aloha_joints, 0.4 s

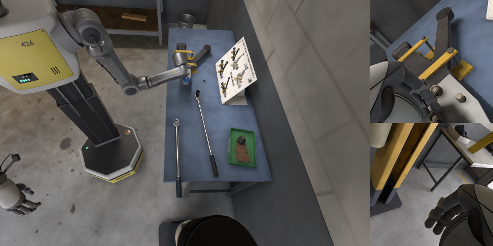R joints 43 69 -87 134 8 -63 90, 486 -227 193, 0 0 -100, 99 17 0, 43, tips 14 21 134, 25 81 135, 7 80 136, -11 81 131. L joints -1 9 81 95 -31 -87 62, -13 725 94, 0 -1 -100, 83 -56 0, 10, tips 16 -37 134, 25 -65 135, 6 -62 134, -11 -44 69. Torso joints 923. Base. Camera 826 250 1025, -42 28 -87, 45 89 7
[-0.020, 0.149, 1.406, 1.663, -0.534, -1.519, 1.084, 0.10, 0.016, -0.037, 0.134, 0.025, -0.065, 0.135, 0.006, -0.062, 0.134, -0.011, -0.044, 0.069, 0.750, 1.207, -1.513, 2.336, 0.133, -1.092, 1.565, 0.42, 0.014, 0.021, 0.134, 0.025, 0.081, 0.135, 0.007, 0.080, 0.136, -0.011, 0.081, 0.131, 0.923, 0.000, 0.000, 0.000]

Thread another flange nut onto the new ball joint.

[-0.363, 0.062, 1.244, 1.877, 0.129, -1.222, 0.387, 0.00, 0.018, -0.059, 0.126, 0.023, -0.054, 0.131, 0.007, -0.054, 0.131, -0.011, -0.044, 0.065, 0.752, 1.208, -1.513, 2.337, 0.135, -1.093, 1.564, 0.42, 0.014, 0.020, 0.135, 0.025, 0.080, 0.135, 0.007, 0.080, 0.136, -0.011, 0.081, 0.131, 0.922, 0.000, 0.000, 0.000]
